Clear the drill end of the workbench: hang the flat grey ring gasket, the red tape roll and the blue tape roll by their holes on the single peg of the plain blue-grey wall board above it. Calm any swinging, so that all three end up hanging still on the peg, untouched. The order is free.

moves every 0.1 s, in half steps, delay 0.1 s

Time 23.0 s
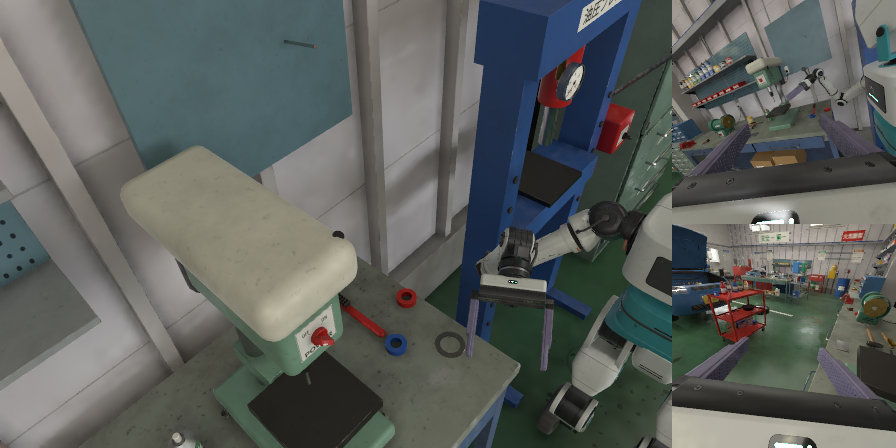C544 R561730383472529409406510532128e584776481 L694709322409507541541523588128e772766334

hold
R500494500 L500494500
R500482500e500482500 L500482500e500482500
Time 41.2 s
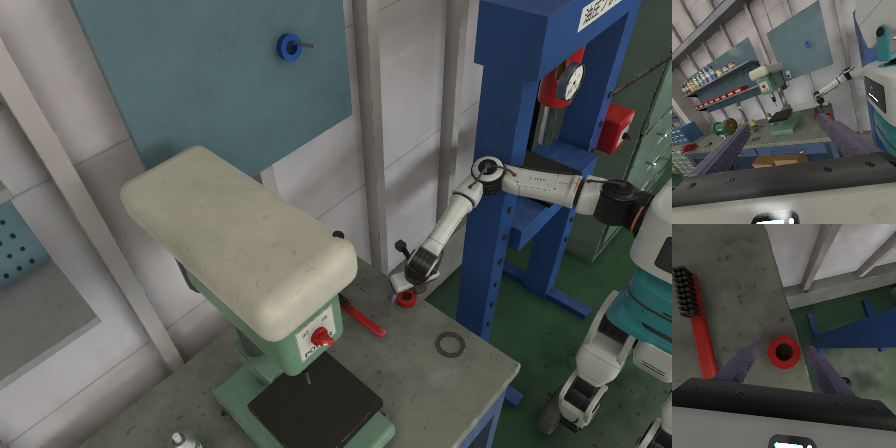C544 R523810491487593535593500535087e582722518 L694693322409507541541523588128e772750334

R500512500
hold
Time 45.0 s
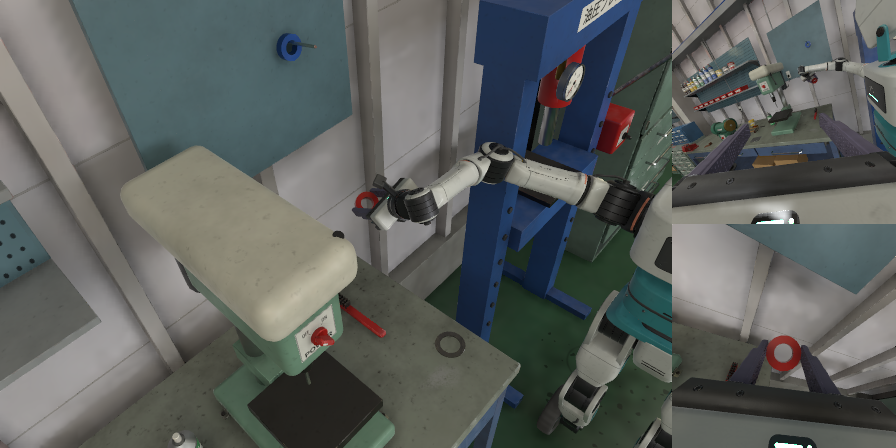C544 R497716498454552572569470566059e578700503 L694693322409507541541523588128e772750334

R479388512528480503500e512470502
R479390512528480503500e513472505
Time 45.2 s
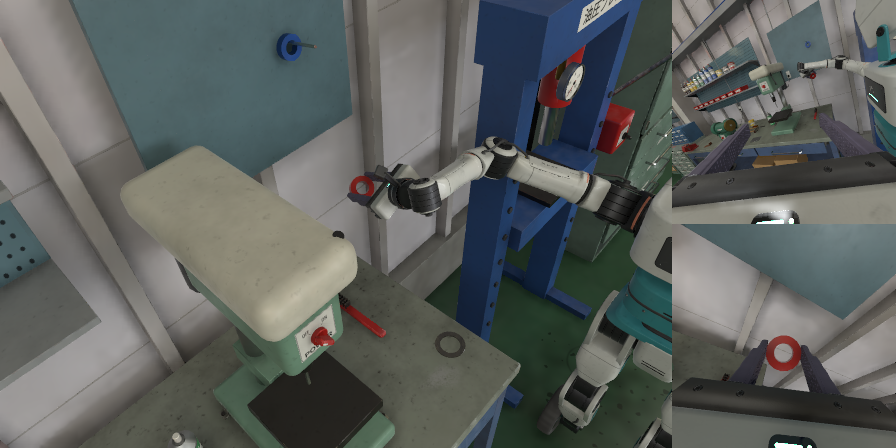C544 R495704500448544573564463568059e580695503 L694693322409507541541523588128e772750334

R481388513527480505500
R485388513529480506500
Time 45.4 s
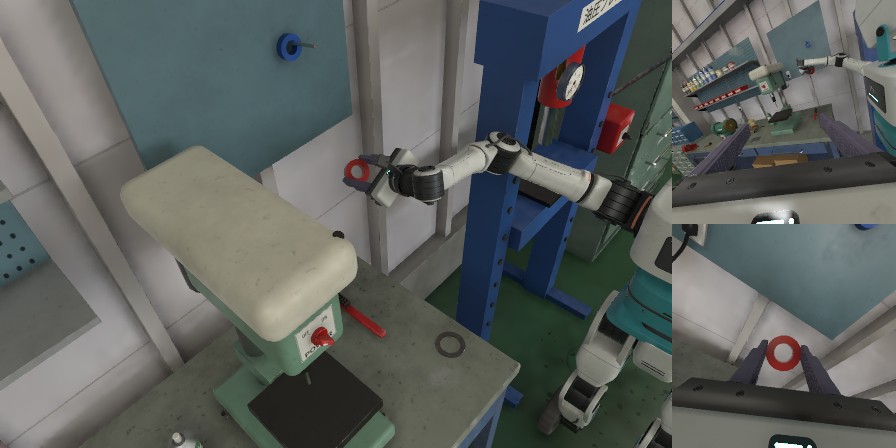C544 R493691501442535573559457568059e581692503 L694693322409507541541523588128e772751334

R487388514530480504500
R489388514530480504500
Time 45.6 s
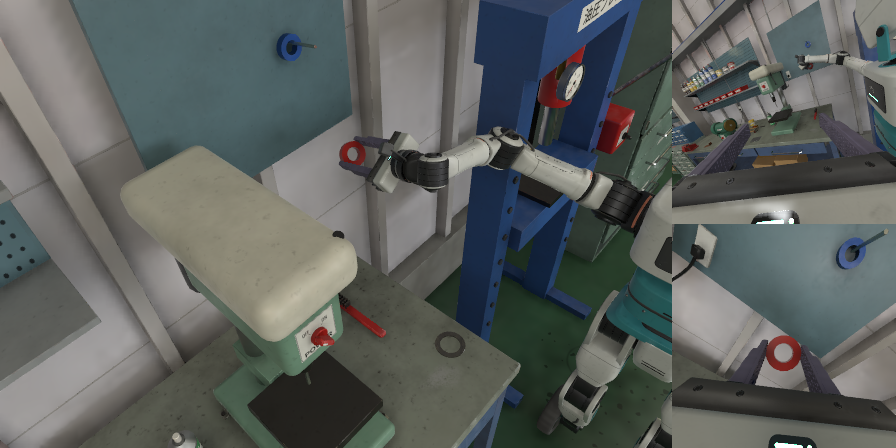C544 R491679503436526572555450567059e583690504 L694693322409507541541523588128e772751334

R491388513528480503500
R493390513528480503500
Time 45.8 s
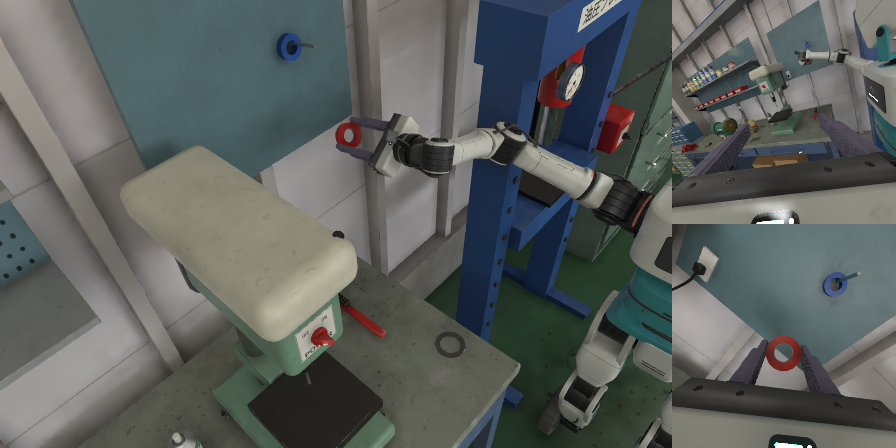C544 R490667504430518569550444566059e584687505 L694693322409507541541523588128e772750334

R495388513529480506500
R495388515529480506500e521478518
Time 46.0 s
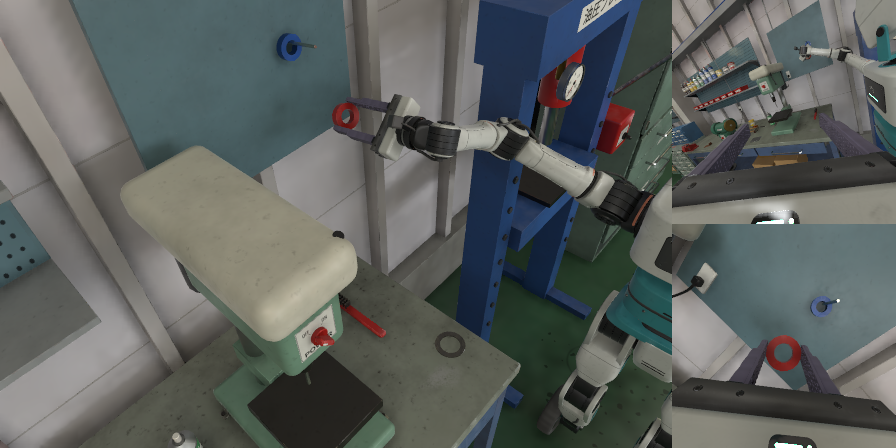C544 R489654506425510565546437563059e586685507 L694693322409507541541523588128e772750334

R493390515530480504500
R491392515528480503500
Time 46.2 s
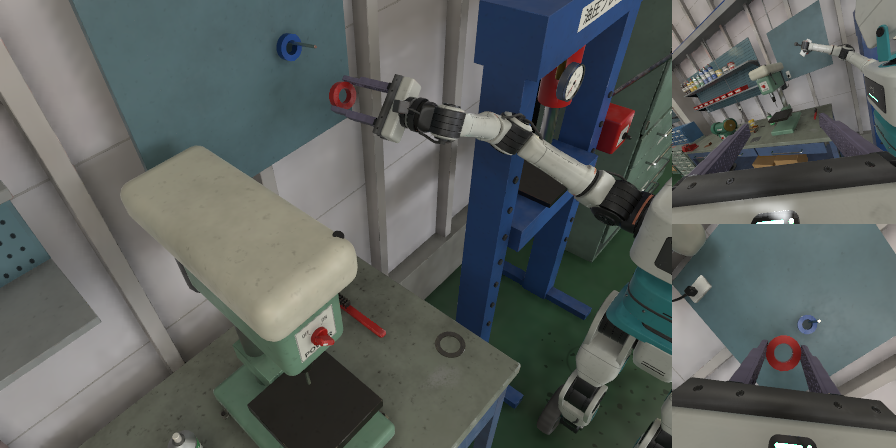C544 R489642507420502560543431559059e588683509 L694693322409507541541523588128e772751334

R486406518524482505500
R479424524522486504500
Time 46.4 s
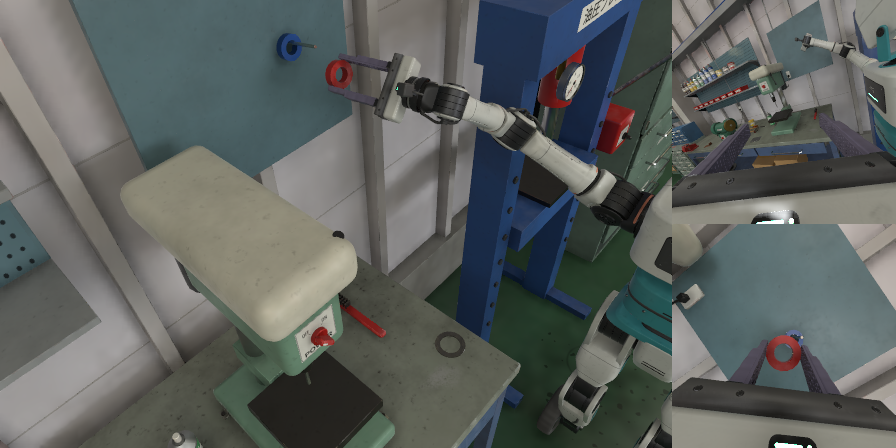C544 R487630509416495554539426555059e590680510 L694693322409507541541523588128e772751334

R471454533514490503500
R464484538508494502500
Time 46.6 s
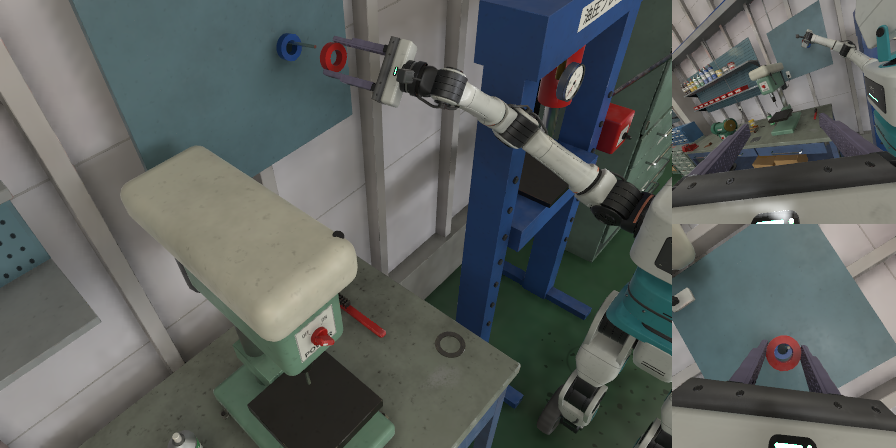C544 R485623512414491549537423551059e591679509 L694693322409507541541523588128e772751334

R459502541
R459510541
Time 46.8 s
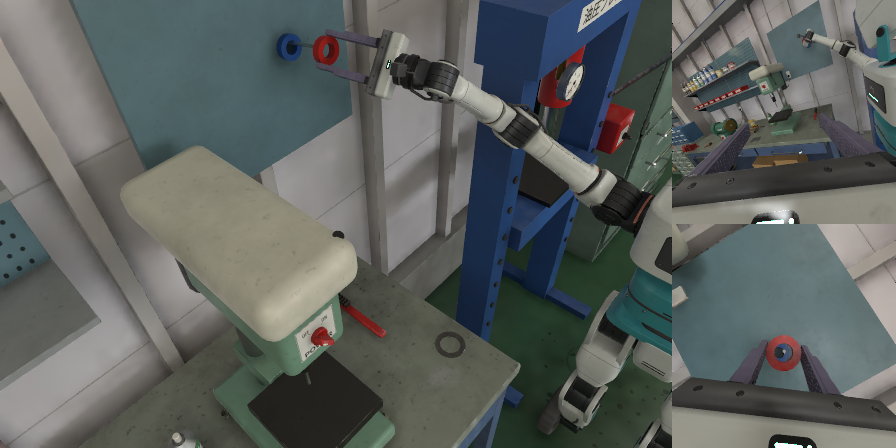C544 R481622517413490548537422550059e591678509 L694693322409507541541523588128e772751334

R465510536
R469510533
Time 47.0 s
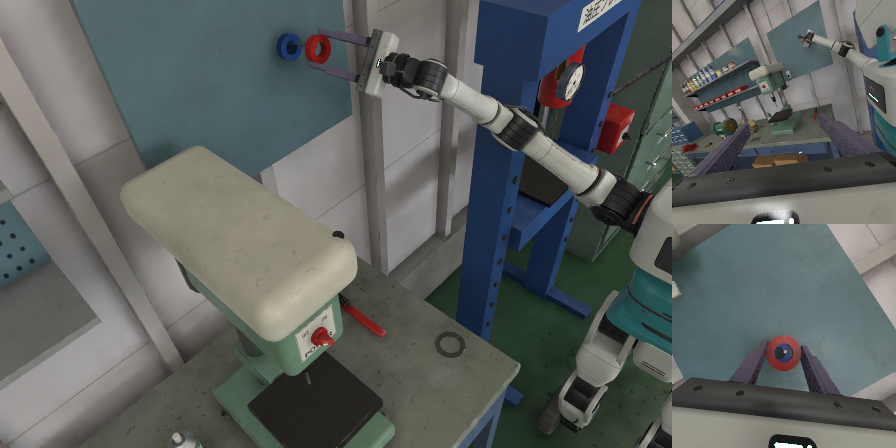C544 R476623521413490548537422550059e590679507 L694693322409507541541523588128e772751334

R470512531
R470512529
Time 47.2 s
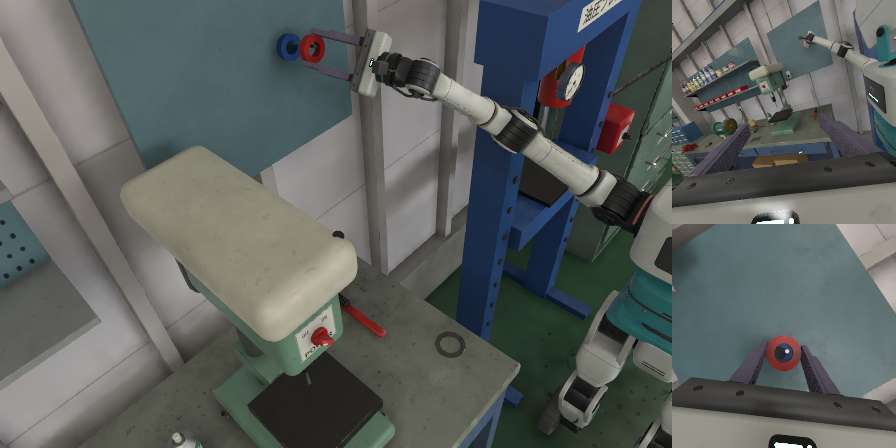C544 R473624525413489548537422550059e589679505 L694693322409507541541523588128e772751334

R477514522
R489512512500500500540
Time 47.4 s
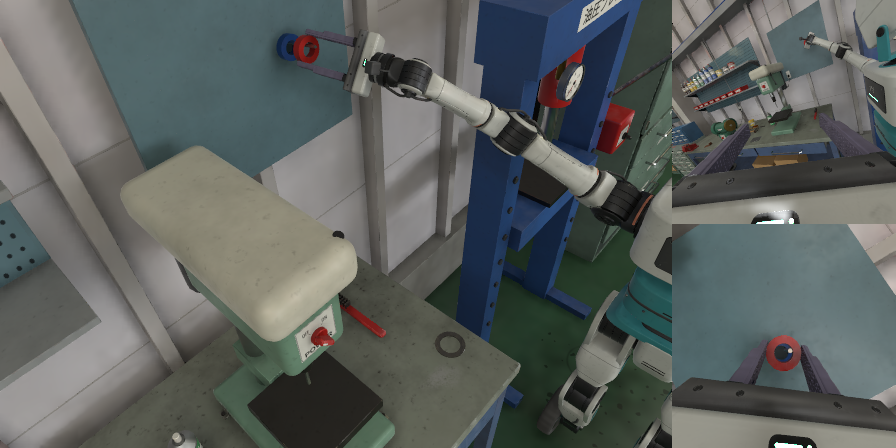C544 R470626528413489548537422550059e588678502 L694693322409507541541523588128e772751334

R497508506498500500540
R498506502498500500540
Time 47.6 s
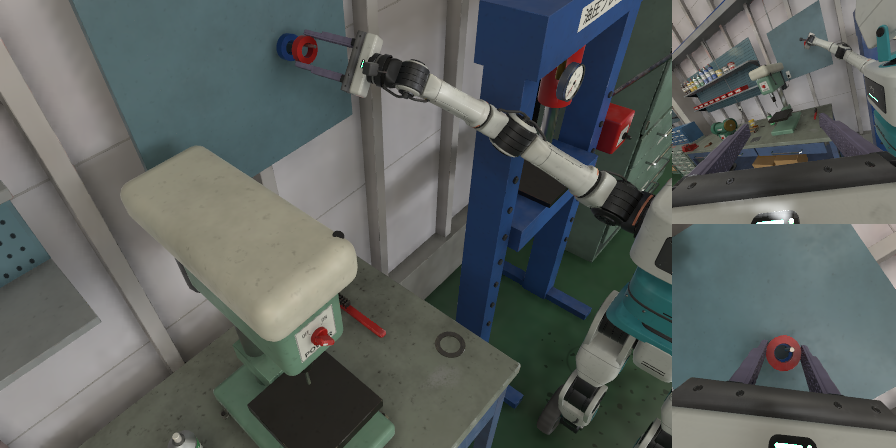C544 R469626529413489548537422550059e588679502 L695693322409507541541523588128e772751334

R496506499500500500540
R500502500500500500521
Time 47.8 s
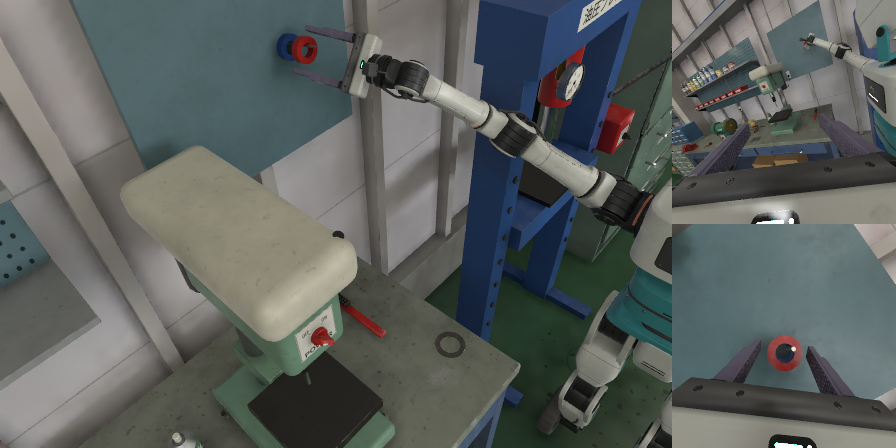C544 R469627529413489548537422551095e588679502 L694693322409507541541523588128e772751334

hold
hold
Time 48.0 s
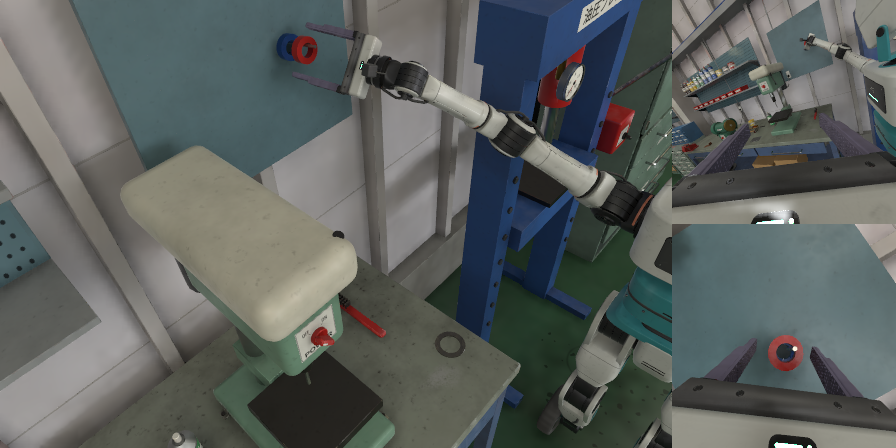C544 R469627529413489548537422551099e588679502 L694693322409507541541523588128e772751334

hold
hold
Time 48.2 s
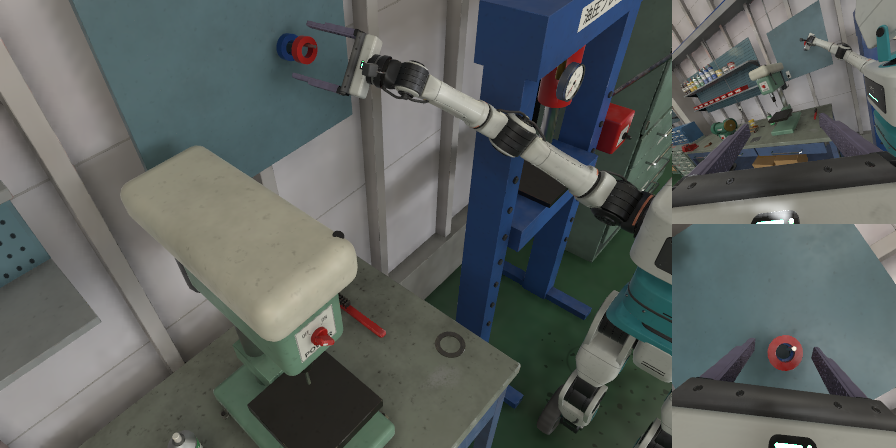C544 R469627529413489548537422551105e588679502 L694693322409507541541523588128e772751334

hold
R520496479
R541492457
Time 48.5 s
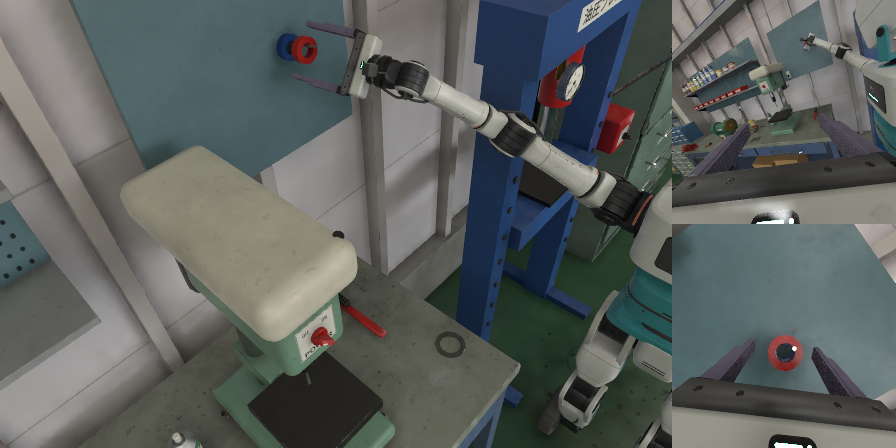C544 R469627529413489548537422551105e588679502 L694693322409507541541523588128e772751334

R555494445500500498500
R559502438497502495500e515500529
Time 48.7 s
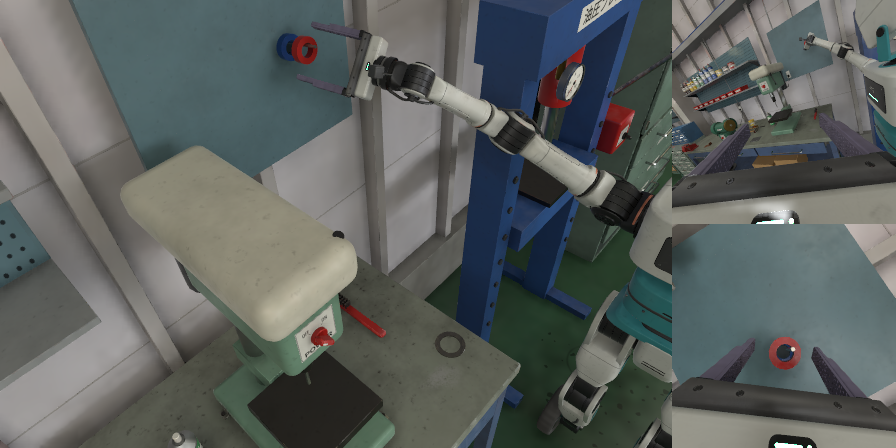C544 R473626524413489547537422551105e589680507 L694693322409507541541523588128e772751334

R555524437491502494500e510498520
R548544442487502491500
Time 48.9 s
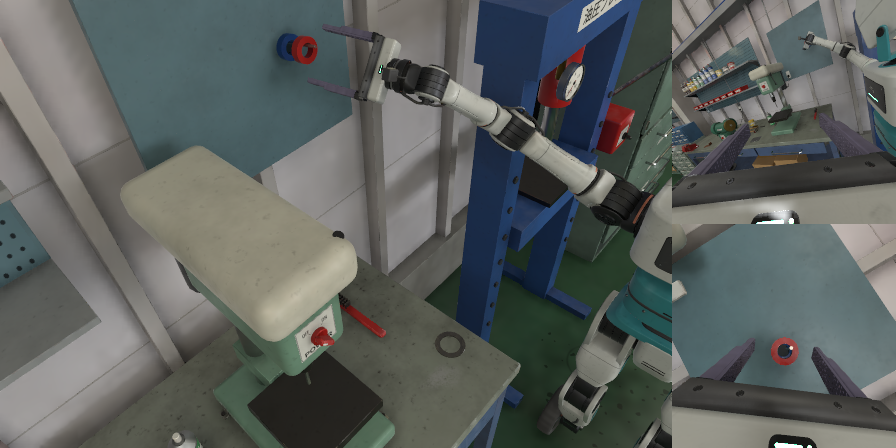C544 R480626518413491548536422551105e590681511 L694693322409507541541523588128e772750334

R532550459488502489500
R517548475490504490500
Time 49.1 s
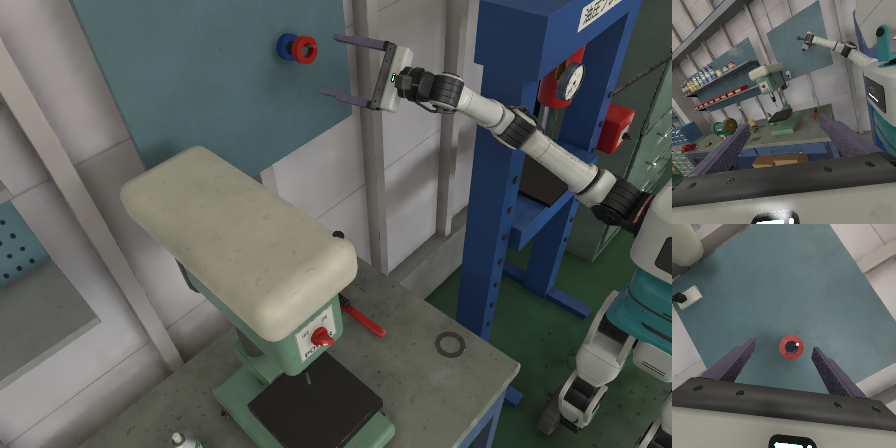C544 R485631511413495549535423554105e591682513 L694693322409507541541523588128e772751334

R512550480488504489500
R512556478486502487500
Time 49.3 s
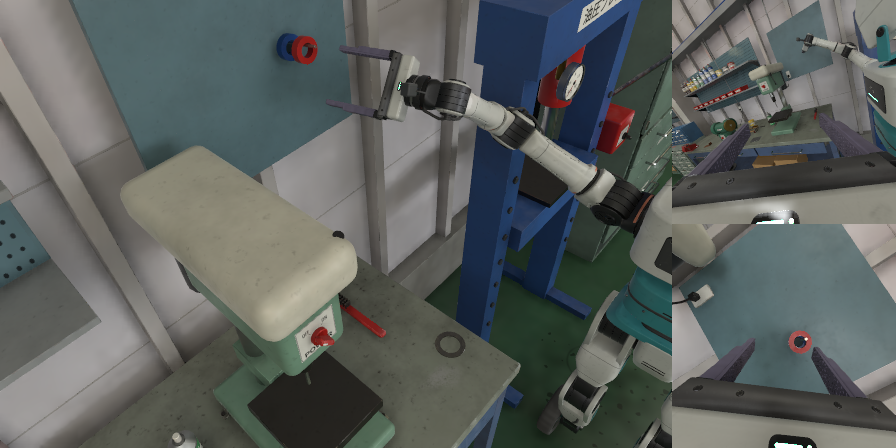C544 R487636508413500550533424557105e591682513 L694693322409507541541523588128e772750334

R515574472483502484500
R521594467479504484500
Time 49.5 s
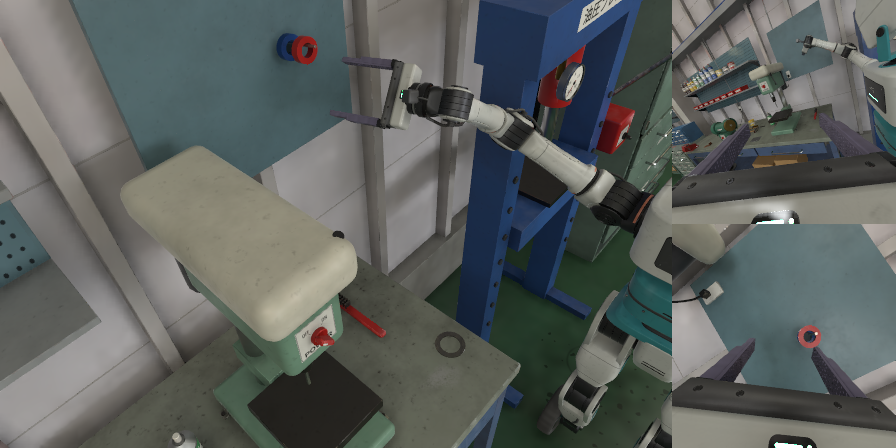C544 R489642506414506550530426560105e590683513 L694693322409507541541523588128e772750334

R524602462477504481500
R526602460477504481500
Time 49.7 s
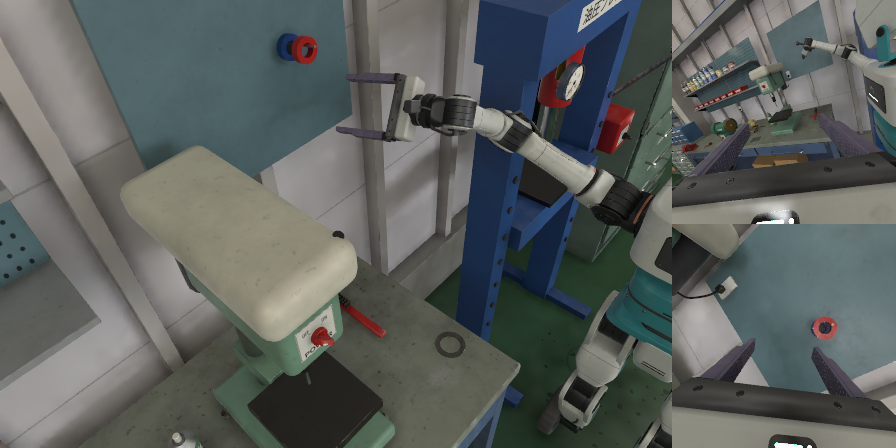C544 R491652502415515550526429566105e589685514 L694693322409507541541523588128e772750334

R528602463477506481500e494510501
R530602463477504481500e495510503
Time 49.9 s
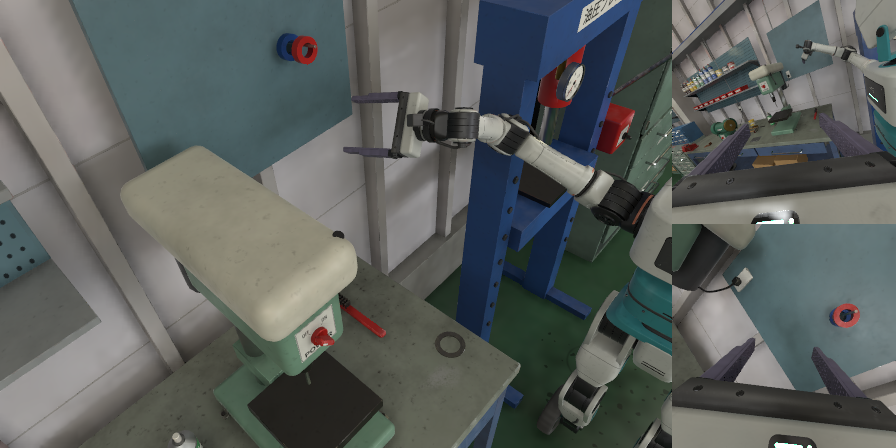C544 R494663498417525550523434571105e588687514 L694693322409507541541523588128e772750334

R530602461477504481500
R532604461477504481500
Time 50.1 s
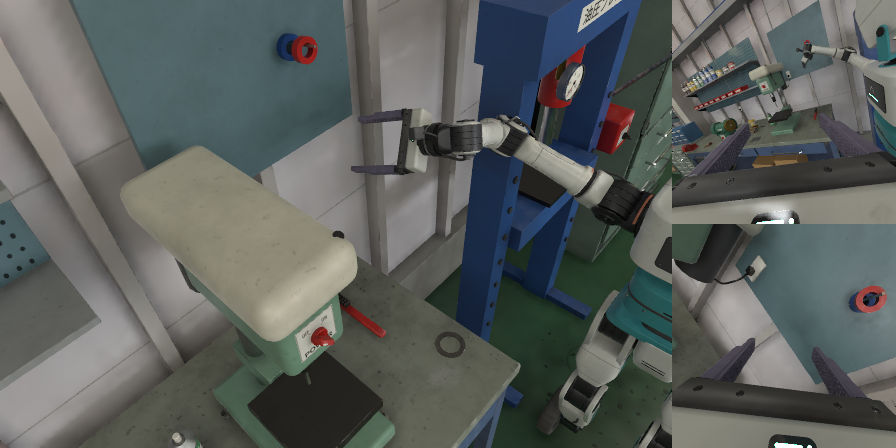C544 R497674493420535549520439576105e588689515 L694693322409507541541523588128e772750334

R532600461479504482500
R533598464479504482500
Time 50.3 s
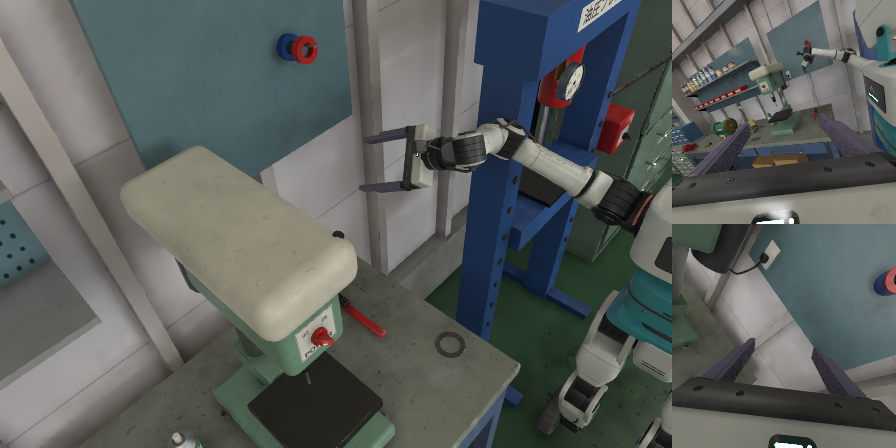C544 R501686489423544546517444581105e586691515 L694693322409507541541523588128e772751334

R533600464479504482500
R534600462481504484500
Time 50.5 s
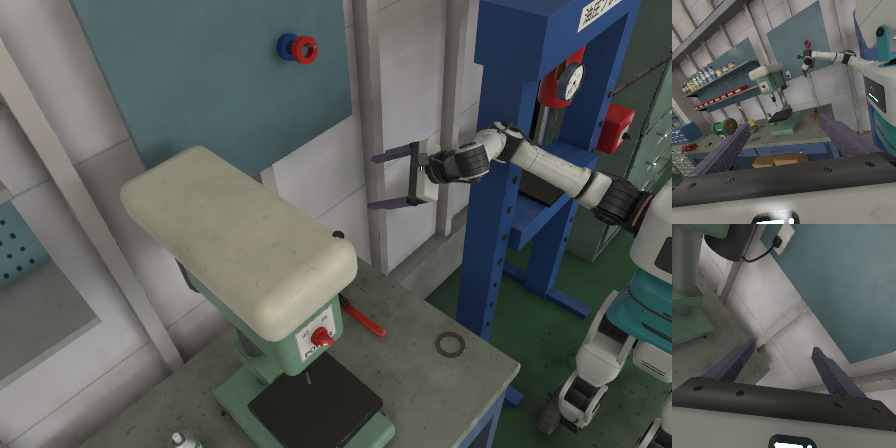C544 R505697485427553544515449585105e586694515 L694693322409507541541523588128e772750334

R536600462481504484500e497520507
R538598462481502484500e498520510
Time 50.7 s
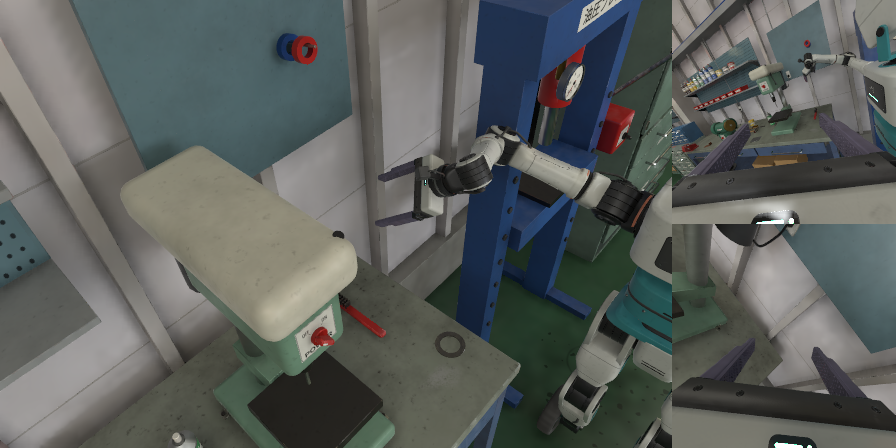C544 R508708481431560541513455588105e585697516 L694693322409507541541523588128e772750334

R539598465481502484500e498522510
R539598465481504484500
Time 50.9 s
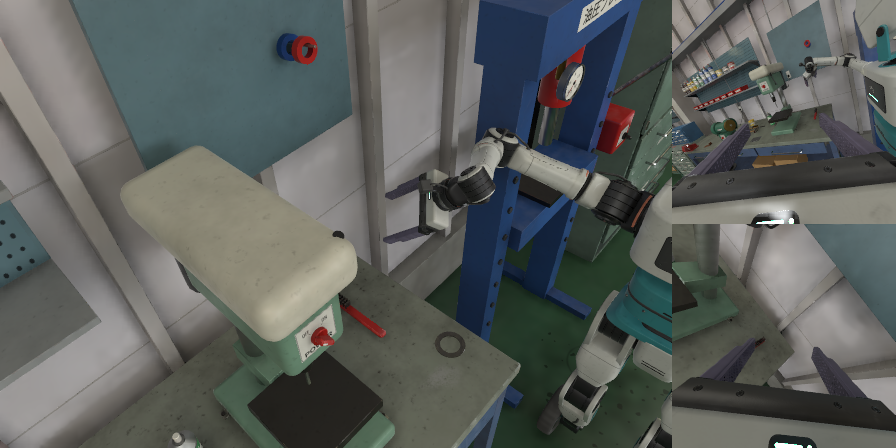C544 R513719477435566537512461591105e584699517 L694693322409507541541523588128e772750334

R540598463483504484500
R540596463483502484500
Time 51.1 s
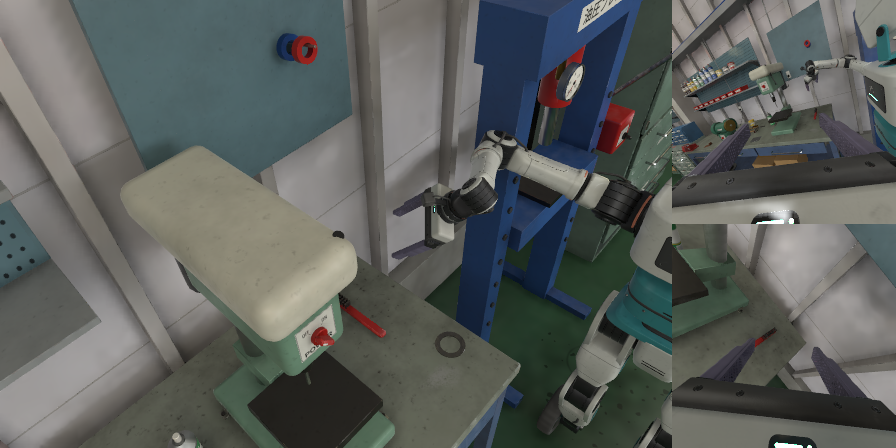C544 R517730473439572533511467594105e584702518 L694693322409507541541523588128e772750334

R541594465482502486500
R543594466482502486500
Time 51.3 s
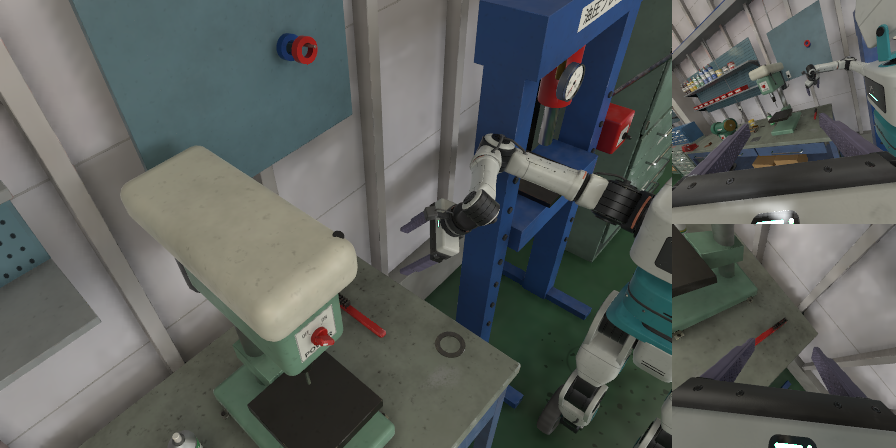C544 R521740469444578529510472595105e584704518 L694693322409507541541523588128e772750334

R543594466484502487500
R543594466484502487500
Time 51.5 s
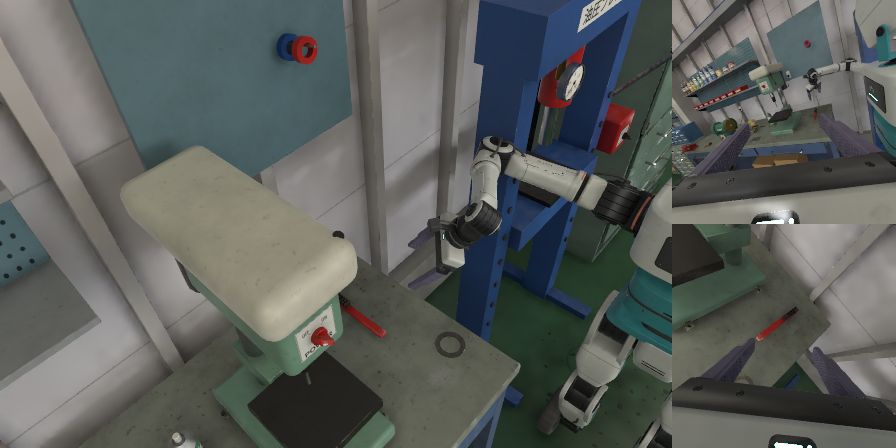C544 R526751465448582524510478597105e584707519 L694693322409507541541523588128e772750334

R545594466484502487500e501510504
R547594468484502487500
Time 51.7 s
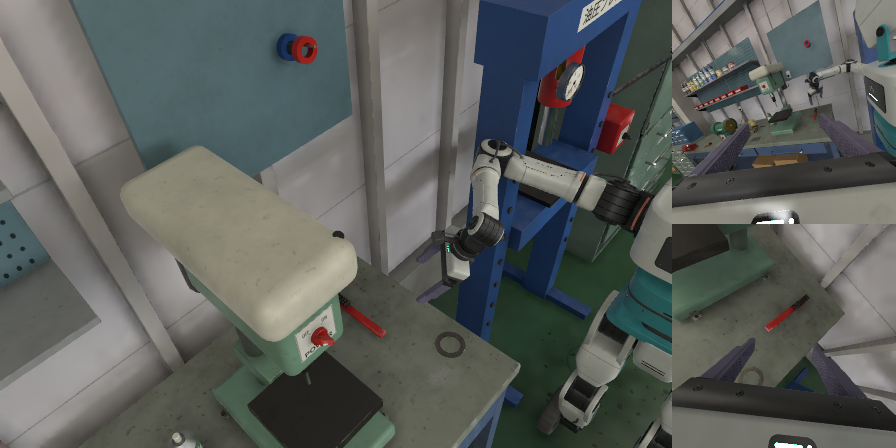C544 R531761461452585520510483598105e584710520 L694693322409507541541523588128e772750334

R547592468484502489500
R547592468486502489500
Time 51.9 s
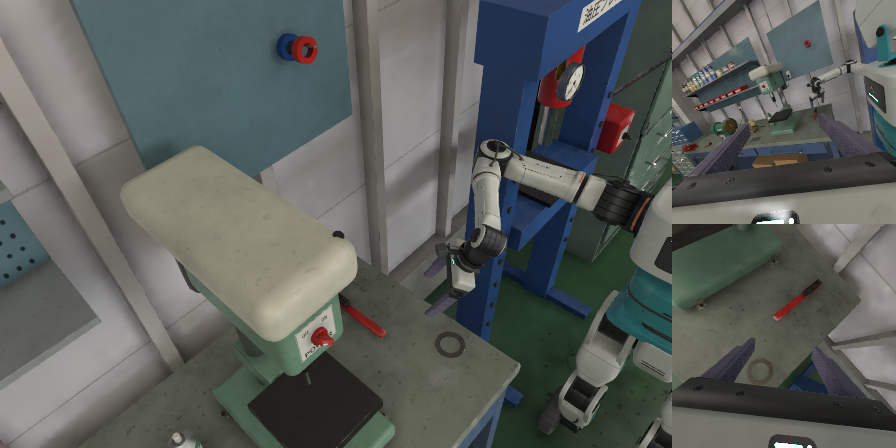C544 R536772457456589515511488599105e584710520 L694693322409507541541523588128e772751334

R547588468488502489500
R544584472488502489500
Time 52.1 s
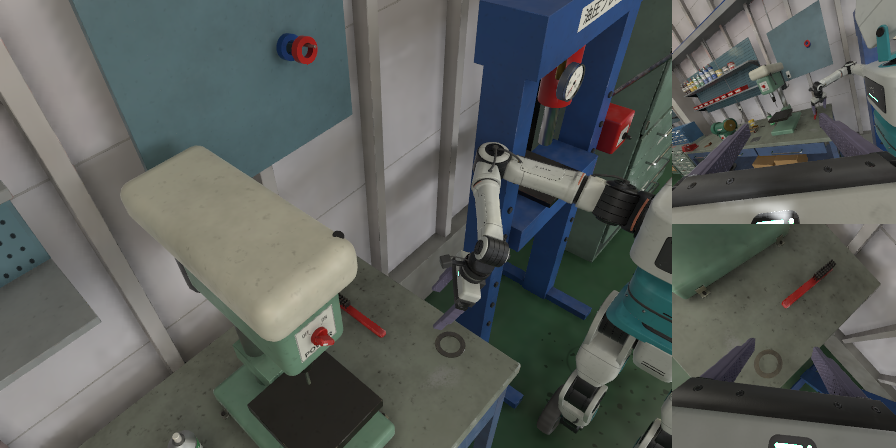C544 R541782454460591511511493599105e583713520 L694693322409507541541523588128e772750334

R537568477489502492500
R527546485493500495500
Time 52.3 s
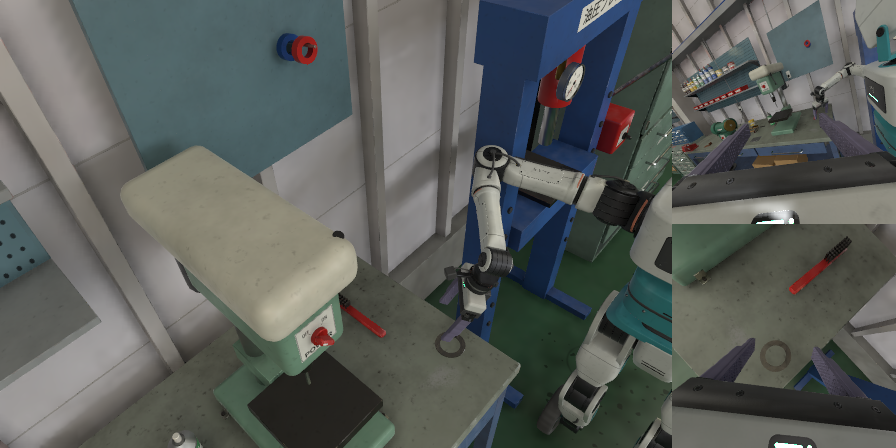C544 R546792451464593507512497599105e582714519 L694693322409507541541523588128e772750334

R514524490496500497500
R505508497
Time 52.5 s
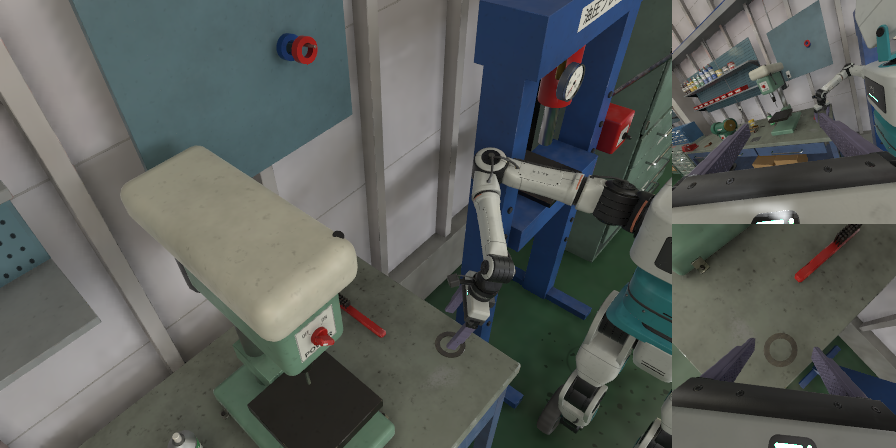C544 R550797449465594505512499599105e582715518 L694693322409507541541523588128e772750334

hold
hold
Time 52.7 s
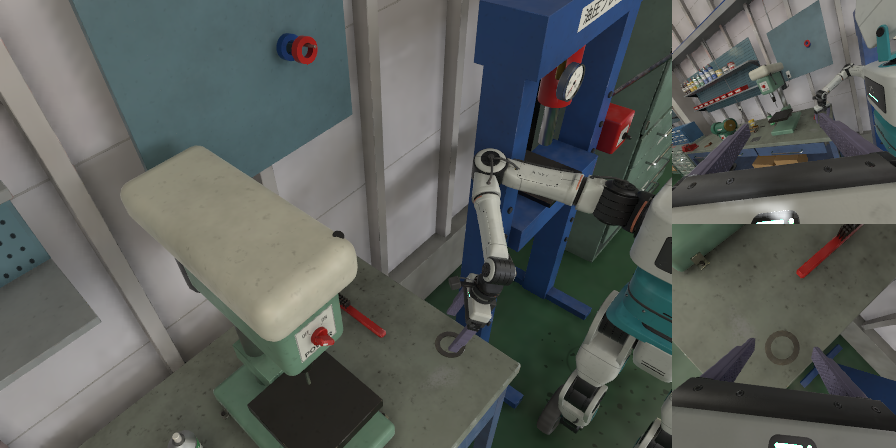C544 R550798449466594505513500599105e582715517 L694693322409507541541523588128e772750334

hold
R496528499
R490556500
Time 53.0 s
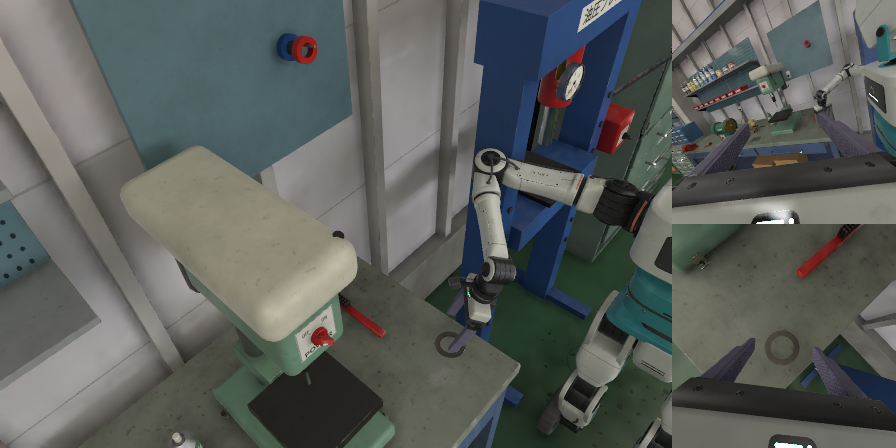C544 R550798449466594505513500599105e582715518 L694693322409507541541523588128e772750334

R487564502500498500500
R490556500
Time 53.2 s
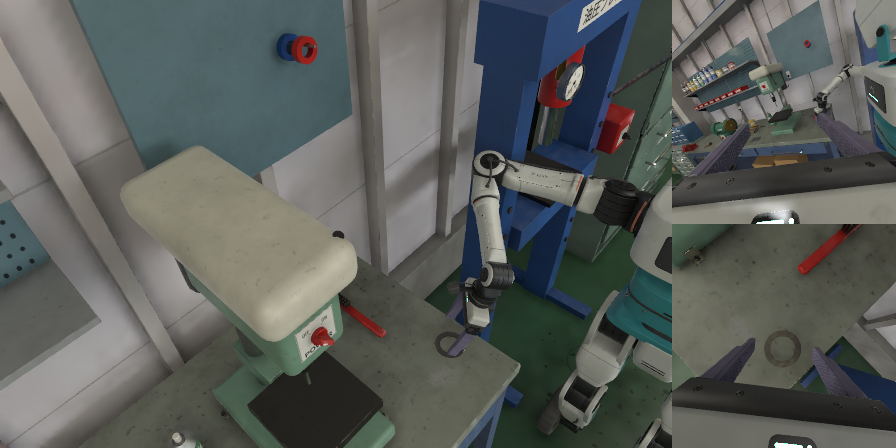C544 R549804449466594505513499599105e581716516 L694693322409507541541523588128e772751334

R494540501
R496524499
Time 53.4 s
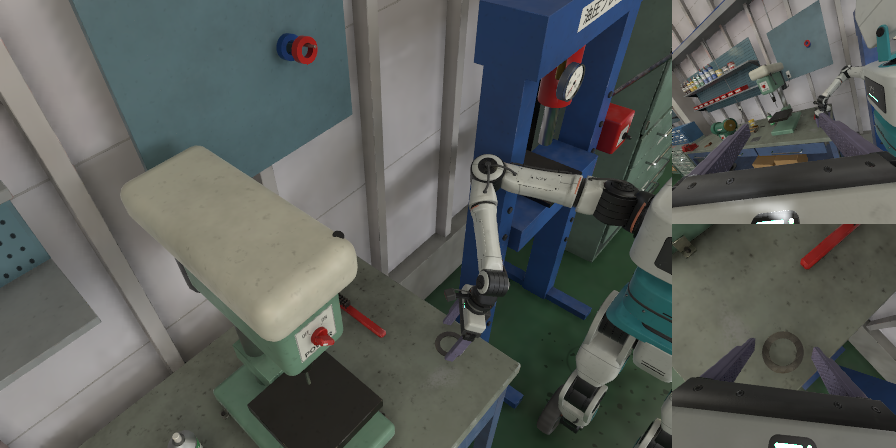C544 R548811449466594505512499599105e580718514 L694693322409507541541523588128e772750334

R498512500
hold
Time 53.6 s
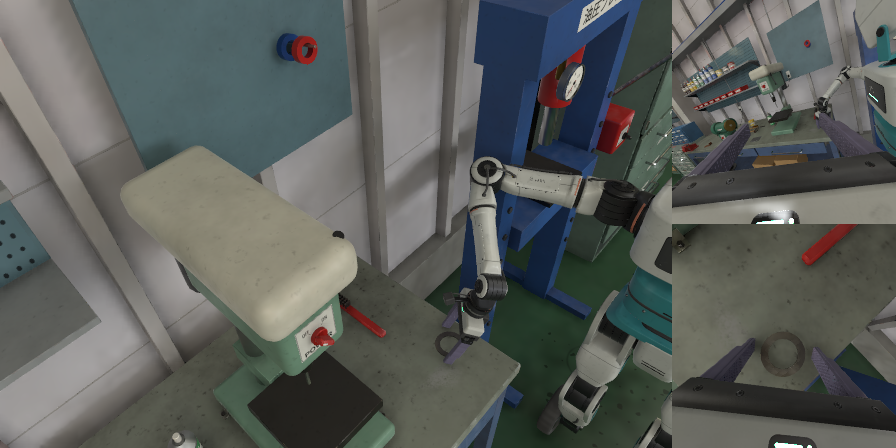C544 R548813449466594504512500599105e579718513 L694693322409507541541523588128e772750334

R500504500500500500460
R500504500500500500460
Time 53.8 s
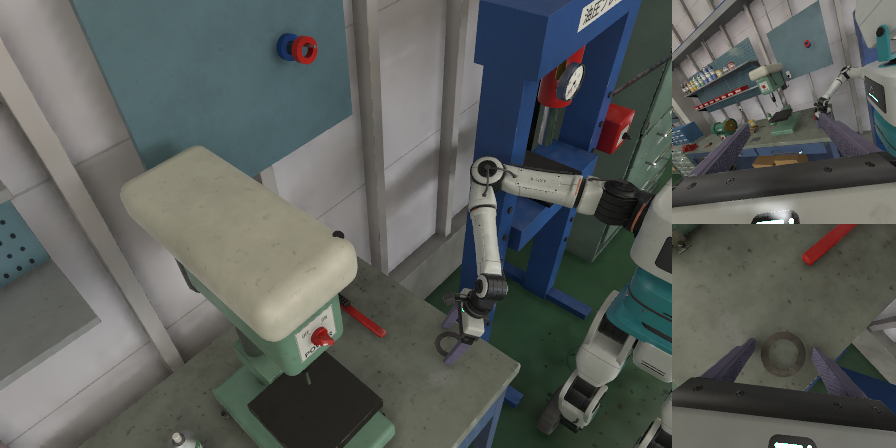C544 R548813449466594504512500599105e579719513 L695693322409507541541523588128e772750334

R500504502500500498460
R500504502500500498460
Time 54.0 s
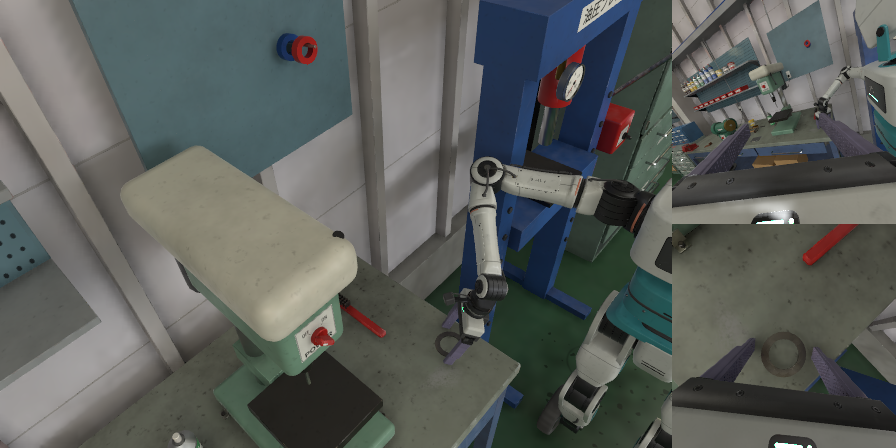C544 R548813448466594504512500599103e579719513 L694693322409507541541523588128e772751334

R500504502500500500460
R502504502500500500490
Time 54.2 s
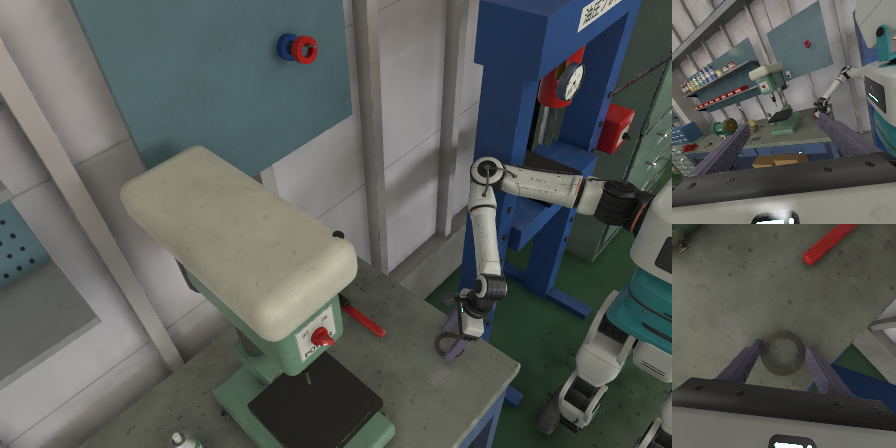C544 R547813448466594504512500599081e579719513 L695693322409507541541523588128e772751334

R498492502500500500490
R496472499500500500490
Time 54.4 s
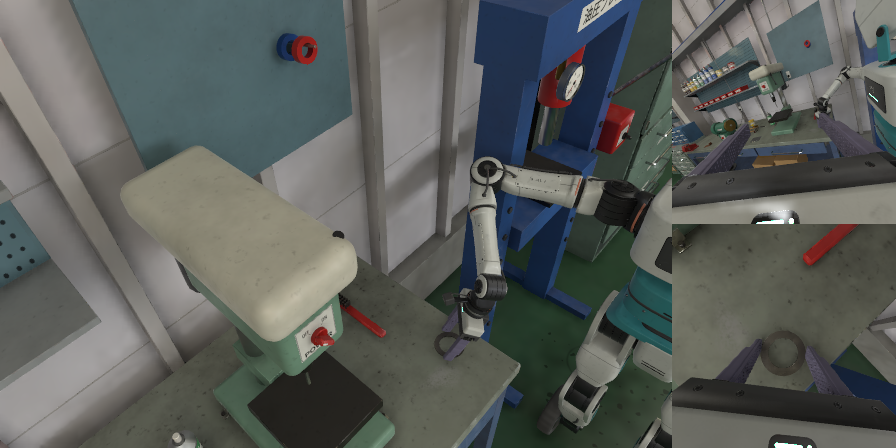C544 R548813449466594504512500599081e579719513 L694693322409507541541523588128e772751334

R491446496
R489430496
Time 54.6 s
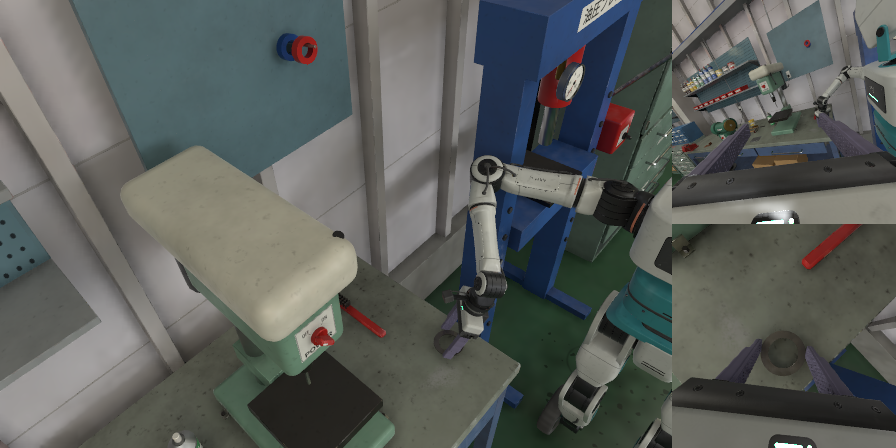C544 R547809448466594504511500599081e580718514 L694693322409507541541523588128e772751334

R489432496
R490446498
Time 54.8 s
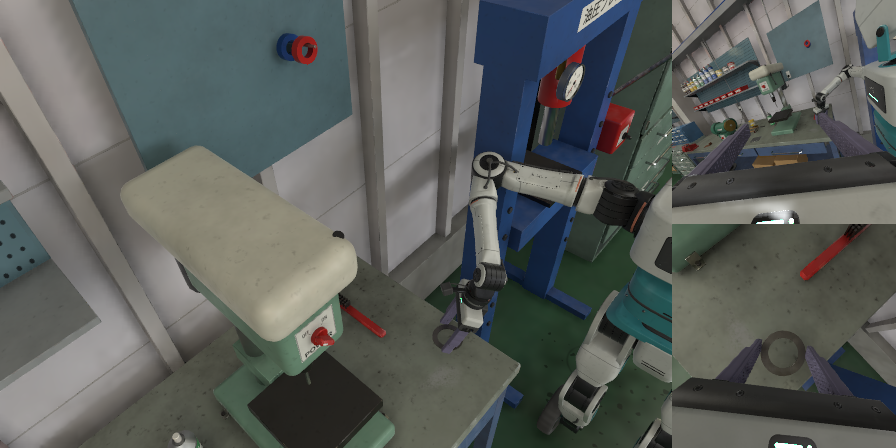C544 R546801448466594504511500599081e581717516 L694693322409507541541523588128e772750334

R494466499
R496486499
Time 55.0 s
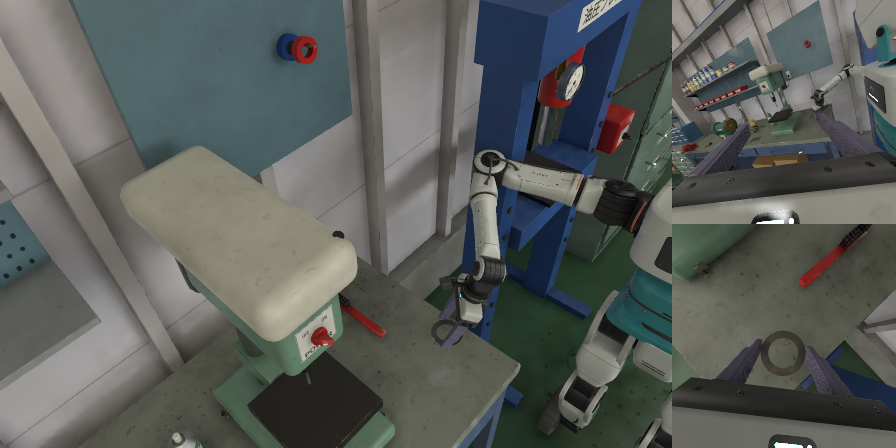C544 R545796448466594504511500599081e581716517 L694693322409507541541523588128e772750334

hold
R500500500
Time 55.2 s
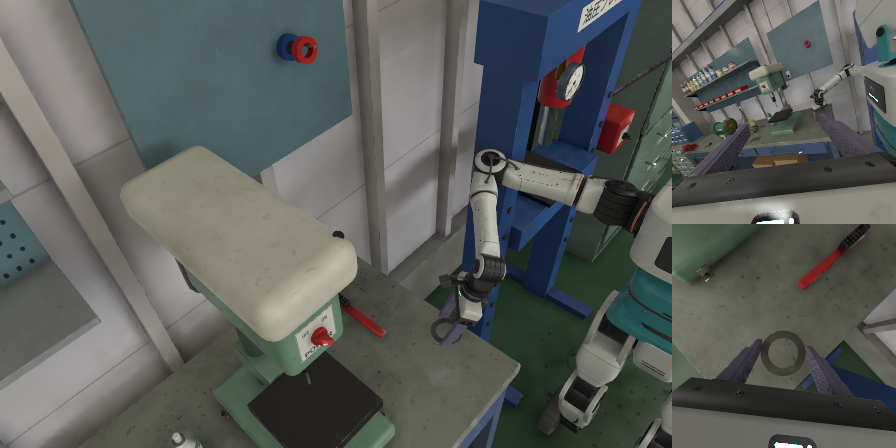C544 R544795448466594504512500599081e581716517 L694693322409507541541523588128e772750334

hold
R495490503502500500500
R486472510504500503500
